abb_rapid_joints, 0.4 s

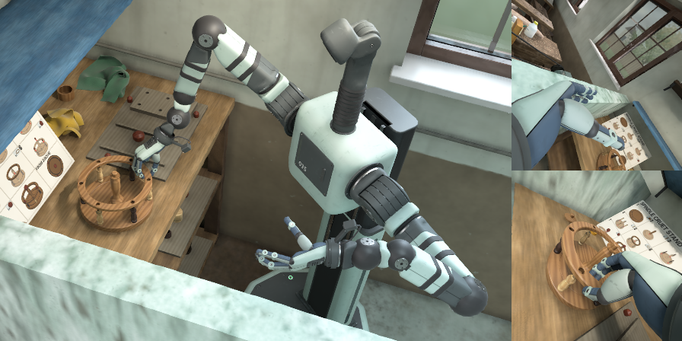R joints 144 31 -31 125 -27 23 -34, 438 -372 111, 11 14 -98, 98 -18 9, 17, tips 12 25 104, 19 54 105, 6 55 106, -8 36 46. L joints 151 103 64 141 36 1 33, 421 216 446, 34 -93 10, -92 -31 25, 81, tips 13 10 103, 18 -89 104, 3 -89 105, -11 -90 102. Torso joints 757. Base. Camera 1026 869 1553, -44 -54 -72, -83 55 9
T_ROB_R: MoveAbsJ [143.5,31.4,-30.8,125.2,-27.2,22.7,-34.4], vmax, fine, tool0;
T_ROB_R: g_MoveTo 17.2;
T_ROB_R: Set_thumb [12.2,24.7,104.4];
T_ROB_R: Set_index [19.5,54.3,105.3];
T_ROB_R: Set_middle [5.7,54.6,106.1];
T_ROB_R: Set_ring [-8.3,36.5,46.5];
T_ROB_L: MoveAbsJ [150.8,103.4,64.1,141.3,36.0,0.6,32.9], vmax, fine, tool0;
T_ROB_L: g_MoveTo 80.6;
T_ROB_L: Set_thumb [12.6,10.3,103.3];
T_ROB_L: Set_index [17.7,-89.0,104.3];
T_ROB_L: Set_middle [3.4,-89.5,105.3];
T_ROB_L: Set_ring [-10.6,-90.1,102.1];
Set_torso [757.0];
Set_base [0.0,0.0,0.0];

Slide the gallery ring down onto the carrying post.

T_ROB_R: MoveAbsJ [142.5,32.1,-30.4,124.9,-27.6,23.5,-35.1], vmax, fine, tool0;
T_ROB_R: g_MoveTo 2.1;
T_ROB_R: Set_thumb [13.5,42.5,98.7];
T_ROB_R: Set_index [18.3,44.5,102.2];
T_ROB_R: Set_middle [4.7,42.6,100.1];
T_ROB_R: Set_ring [-8.2,36.5,46.4];
Set_base [-0.2,-0.1,0.0];
